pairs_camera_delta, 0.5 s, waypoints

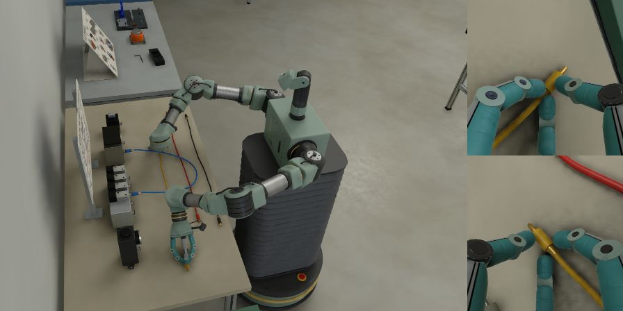R -371 -62 2096, -25 6 97, 15 99 -2, 23, tips 0 -21 147, 17 8 146, -16 9 146. L -181 393 1619, 15 99 -2, 23 -6 -97, 11, tips 0 20 146, 9 -3 144, -10 -3 144. Base. Camera 1400, 6 -74 -67

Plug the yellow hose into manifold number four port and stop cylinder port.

R: position x=+0 y=+4 z=+3 rotation rx=+0.0 ry=+0.2 rz=-0.4 grip=-23 thumb thumb_x=+0 thumb_y=+0 thumb_z=+0 index index_x=-15 index_y=-6 index_z=-4 middle middle_x=+13 middle_y=-5 middle_z=-3 | L: position x=-1 y=+0 z=+0 rotation rx=+0.0 ry=+0.0 rz=-0.1 grip=-10 index index_x=-10 index_y=+1 index_z=-4 middle middle_x=+9 middle_y=+0 middle_z=-4 | base forward=+0 left=+0 turn_left=+0.0
